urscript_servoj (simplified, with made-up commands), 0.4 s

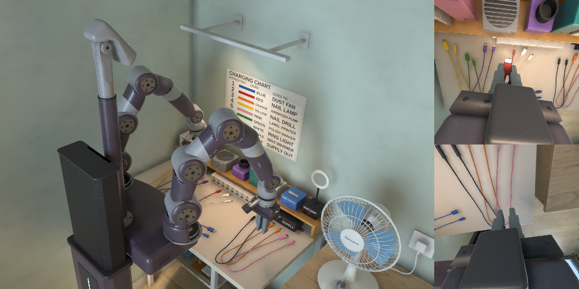R joints 29 7 25 119 1 30 -30, 319 -332 139, 0 1 -100, -1 -100 -1, 14. L joints -15 15 5 118 -5 23 12, 458 91 208, 32 -5 -95, -12 -99 1, 15. Torso joints 664. Base. Camera -642 -956 1154, 64 57 -51, 69 -73 4
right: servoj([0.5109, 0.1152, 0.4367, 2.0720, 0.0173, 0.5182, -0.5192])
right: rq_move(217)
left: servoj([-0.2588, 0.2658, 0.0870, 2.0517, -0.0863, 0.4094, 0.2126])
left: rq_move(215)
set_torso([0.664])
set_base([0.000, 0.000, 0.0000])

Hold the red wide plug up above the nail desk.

right: servoj([0.5105, 0.1153, 0.4368, 2.0718, 0.0172, 0.5173, -0.5187])
left: servoj([-0.2647, 0.0787, -0.0016, 2.0654, -0.0669, 0.5863, 0.1639])
left: rq_move(255)
